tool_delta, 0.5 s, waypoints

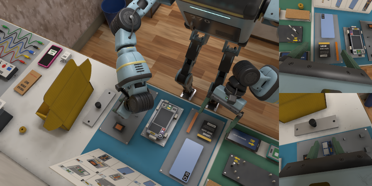R -197 945 469, -56 76 33, 50 0 86, 43. L 190 876 357, -44 77 -47, -73 0 68, 110. Base. Camera 1836, -10 87 49, 99 11 0

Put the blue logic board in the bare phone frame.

R506509506 L500500500 B507508500
